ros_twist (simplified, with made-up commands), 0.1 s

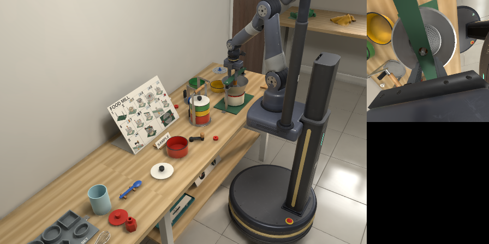R 383 -88 199, 0 0 -100, -100 -1 0, 33. Base. Camera -469 1530 1182, 50 -64 -59, -81 -58 -5

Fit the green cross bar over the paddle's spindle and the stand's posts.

twist: {linear: {x: -0.002, y: 0.001, z: -0.034}, angular: {x: 0.00, y: 0.00, z: 0.00}}
gripper: {position: 0.000}
cmd_vel: {linear: {x: 0.000, y: 0.000}, angular: {z: 0.00}}
